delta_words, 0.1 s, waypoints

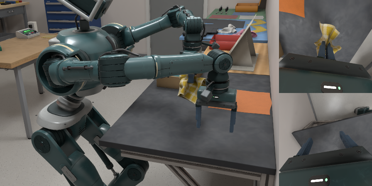R 219 466 866, 0 100 0, -94 0 35, 90. L 188 411 1147, 0 100 0, -40 0 -92, 4. Base. Camera 1358, -1 37 93, 100 4 0

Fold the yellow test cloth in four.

R right 0 L right 0 close 2 B500500500
